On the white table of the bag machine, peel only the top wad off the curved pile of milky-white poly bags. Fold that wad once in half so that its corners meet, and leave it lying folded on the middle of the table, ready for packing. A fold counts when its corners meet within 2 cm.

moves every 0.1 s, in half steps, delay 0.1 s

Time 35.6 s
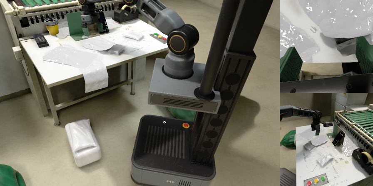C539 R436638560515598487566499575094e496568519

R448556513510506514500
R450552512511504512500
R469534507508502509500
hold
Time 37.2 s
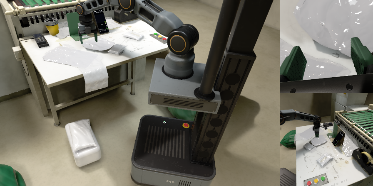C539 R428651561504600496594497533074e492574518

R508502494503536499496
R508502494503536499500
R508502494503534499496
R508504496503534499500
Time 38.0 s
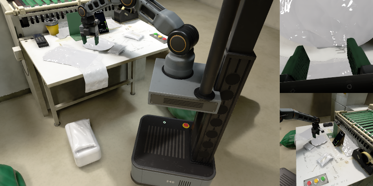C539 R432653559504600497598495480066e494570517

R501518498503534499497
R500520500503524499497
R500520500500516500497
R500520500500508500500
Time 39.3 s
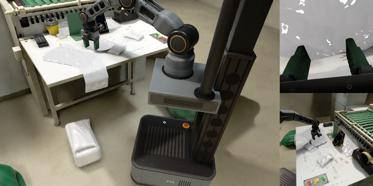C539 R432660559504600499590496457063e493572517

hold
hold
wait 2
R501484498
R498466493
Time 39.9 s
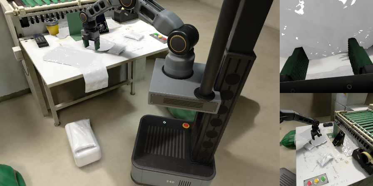C539 R433659558504600499590496457070e493572517

R494462479
R489470461500498500500
R484480443499496502500
R480484431501496503500
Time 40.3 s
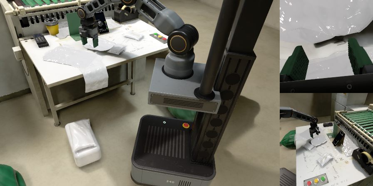C539 R431652553504600499591496458070e494567514

R477492419501496503500
R475496413501494503500
R476502415501494504500
R479506426501494503500
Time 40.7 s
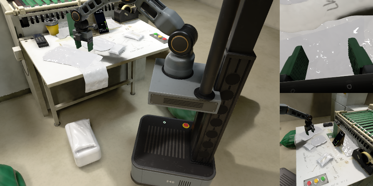C539 R426651535501600500592499462070e493562506

R482514442499496502500
R486520456
R494524473
R496526486
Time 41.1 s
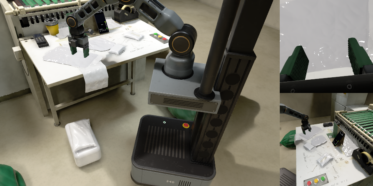C539 R422654524500600500593500464070e491561500

R497526495
R500522500
R502512501
R500504500
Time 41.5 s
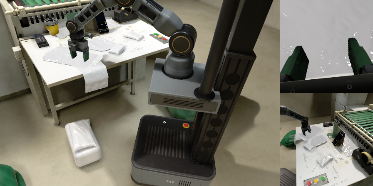C539 R422659522500600500593500464070e489564499

hold
hold
R493502502
R486502506
R481504507
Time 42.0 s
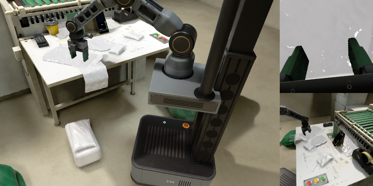C539 R421659523500600500593500464070e489564499

R481504507
R481502507
R483502507
R481502509
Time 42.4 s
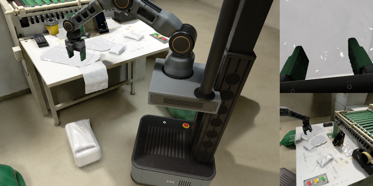C539 R417659524500600500593500464070e487568500

R481504509
R481504507
R483502507
R483502507
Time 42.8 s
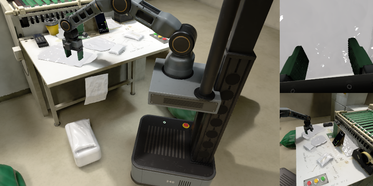C539 R413659526500600500593500464070e485572501

R483504507
R488502505
hold
hold
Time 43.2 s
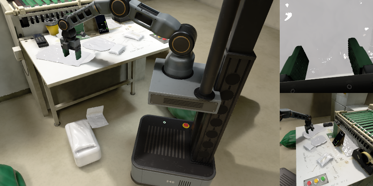C539 R410659527500600500593500464070e483576501

hold
hold
hold
hold
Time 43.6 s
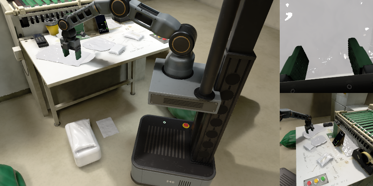C539 R410659527500600500593500464070e483576501

R503476499
R506452495500498500500
R515446486496494501500
R527460475490488499504
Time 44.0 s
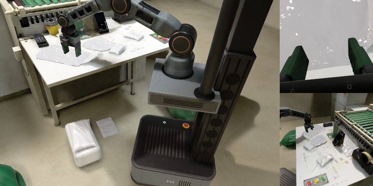C539 R411652526500600499594500465070e485573501

R538470464484480497500
R547478456480472496507
R553484450478470497500
R558488447478470497507
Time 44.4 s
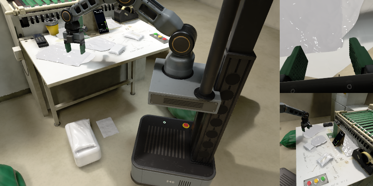C539 R420647518503599488598495481077e490562499

R559490445476470497500
R559490445476470495503
R561490446476470495500
R561490446476470497500
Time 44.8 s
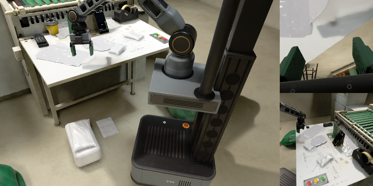C539 R432644506509596472600491504083e496554497

R561490446476470497500
R560488448476470497505
R560488448476468497500
R561490446476468495503
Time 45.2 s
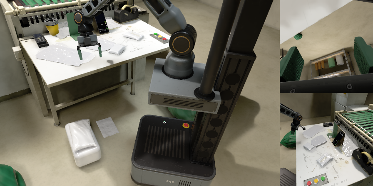C539 R444642496517590461597492525088e500548494

R561490446478470495500
R563488446478470497503
R563488446476470497500
R557490451478470495500
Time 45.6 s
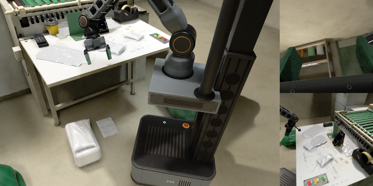C539 R459640483531582451587497550094e504544491

R534494471487482496500
R514496490494494498500
hold
hold
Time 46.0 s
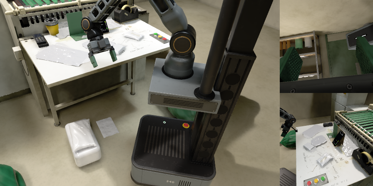C539 R465639477538577448581500559094e506542489

R496522486512498510500
R492544470524498518500
R492552464529498522500
R494550467528498523500
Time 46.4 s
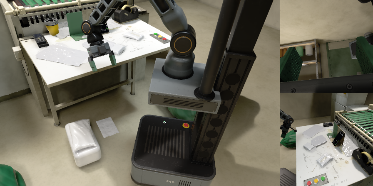C539 R464645473532585458580500560094e506542486

R494548467528496523500
R494548467528496523500
R492550466528498523500
R492548466528498523500
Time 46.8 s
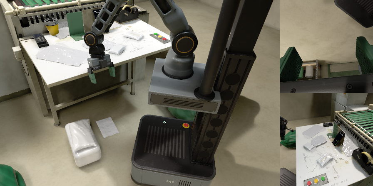C539 R462656466517596478578501562094e506541478

R494548467530498524500
R494548467530498524500
R493546469528496523500
R493546469529496522500
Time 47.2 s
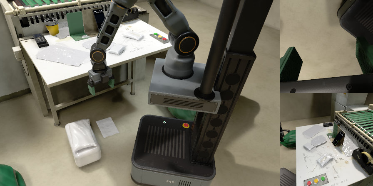C539 R461666459500600500577501564094e504544469

R494546467529498522500
R494540467524498522500
R496524480514498515500
R498508493506500506500
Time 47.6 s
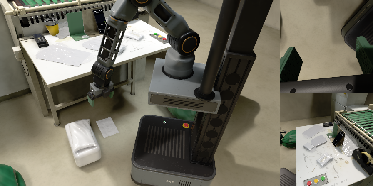C539 R459675452486598517575500566094e501550457

hold
hold
hold
R499504502
R500510500e498508499
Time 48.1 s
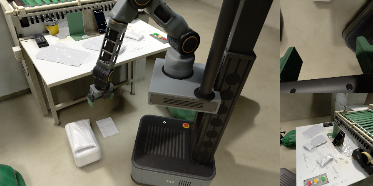C539 R459676451483597520575500566094e500551455

R500516500e500516500
R500522500e502522501
R500528500e502528501
R500534500e502536501
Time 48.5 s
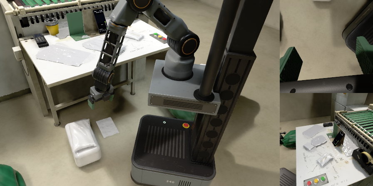C539 R459679451483597520575500566094e500554455

R500542500e500542500
R500546500e498546499
R500552500e494550498
R500552500e494550498
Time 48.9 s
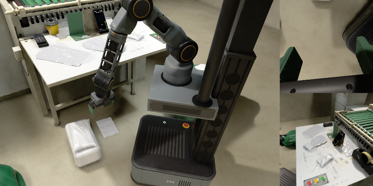C539 R459688451483597520575500566094e500563455

R499546502e498544499
R499540502e500540500
R500538500e500540500
R500542500e500542500
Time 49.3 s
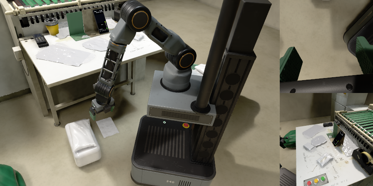C539 R459698452483597520575500566094e499573455

R500544500e500542500
R500540500e502540501
R500540500e502540501
R500544500e500544500
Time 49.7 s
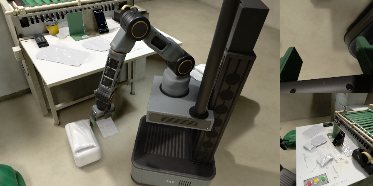C539 R459707452483597520575500566094e499582455

R500546500e498544499
R500542500e500542500
R500538500e502540501
R500540500e502540501
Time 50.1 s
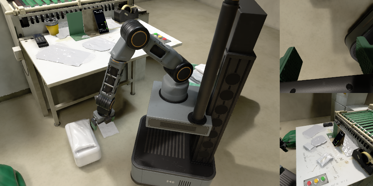C539 R459717451483597520575500566094e499591455

R500542500e500542500
R500542500e500542500
R500542500e500542500
R500542500e500542500
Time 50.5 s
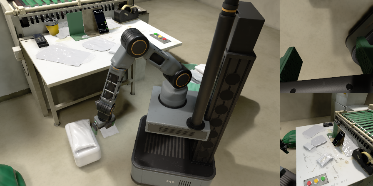C539 R459726451483597520575500566094e499600455

R500542500e500542500
R500540500e502540501
R500542500e500542500
R500540500e500540500
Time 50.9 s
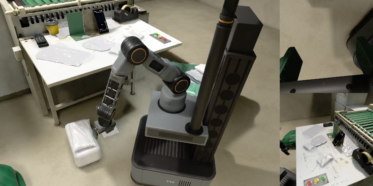C539 R459735451483597520575500566094e499609455

R500542500e500540500
R500542500e500542500
R500542500e500542500
R500542500e500542500
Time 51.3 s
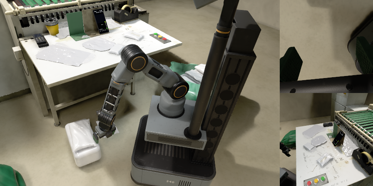C539 R459744451483597520575500566094e499618455

R500540500e502540501
R500542500e502542501
R500544500e500542500
R500542500e500542500
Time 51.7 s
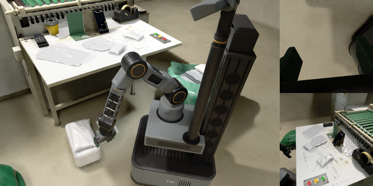C539 R459753451483597520575500566094e499628455

R500540500e502540501
R500544500e500542500
R500542500e500542500
R500538500e502538501
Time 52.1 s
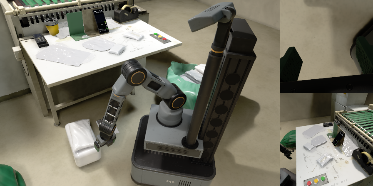C539 R459762451483597520575500566094e499637455

R500532500e505534504
R500526500e507528504
R500518500e503520503
R500510500e500510500
